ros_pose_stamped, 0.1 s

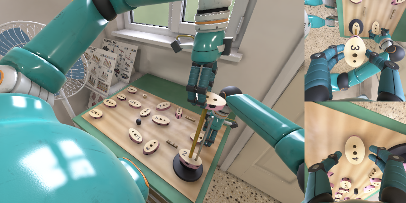R 563 -11 47, -7 13 -99, -89 -46 0, 67, tips 0 -43 146, 12 41 147, -12 42 147. L 406 -13 361, 1 -15 -99, 99 15 -2, 47, tips 0 32 145, 12 -32 146, -12 -33 147. Base. Camera 118 -119 564, 55 55 -63, 71 -71 -1
right_pose: {position: {x: 0.5631, y: -0.0114, z: 0.0471}, orientation: {x: -0.851, y: 0.519, z: 0.062, w: 0.038}}
right_gripper: {position: 0.0670}
right_thumb: {thumb_x: 0.0000, thumb_y: -0.0426, thumb_z: 0.1458}
right_index: {index_x: 0.0115, index_y: 0.0414, index_z: 0.1468}
right_middle: {middle_x: -0.0115, middle_y: 0.0415, middle_z: 0.1469}
left_pose: {position: {x: 0.4059, y: -0.0131, z: 0.3612}, orientation: {x: 0.649, y: 0.757, z: -0.055, w: 0.050}}
left_gripper: {position: 0.0474}
left_thumb: {thumb_x: 0.0000, thumb_y: 0.0322, thumb_z: 0.1451}
left_index: {index_x: 0.0115, index_y: -0.0315, index_z: 0.1461}
left_middle: {middle_x: -0.0115, middle_y: -0.0330, middle_z: 0.1465}
base: {forward: 0.0000, left: 0.0000, turn_left: 0.000}

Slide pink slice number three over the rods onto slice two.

right_pose: {position: {x: 0.5630, y: -0.0106, z: 0.0474}, orientation: {x: -0.851, y: 0.519, z: 0.062, w: 0.038}}
right_gripper: {position: 0.0674}
right_thumb: {thumb_x: 0.0000, thumb_y: -0.0422, thumb_z: 0.1458}
right_index: {index_x: 0.0115, index_y: 0.0418, index_z: 0.1468}
right_middle: {middle_x: -0.0115, middle_y: 0.0419, middle_z: 0.1469}
left_pose: {position: {x: 0.4062, y: -0.0191, z: 0.3607}, orientation: {x: 0.649, y: 0.757, z: -0.056, w: 0.054}}
left_gripper: {position: 0.0329}
left_thumb: {thumb_x: 0.0000, thumb_y: 0.0245, thumb_z: 0.1437}
left_index: {index_x: 0.0115, index_y: -0.0265, index_z: 0.1453}
left_middle: {middle_x: -0.0115, middle_y: -0.0248, middle_z: 0.1454}
base: {forward: 0.0001, left: 0.0001, turn_left: 0.000}
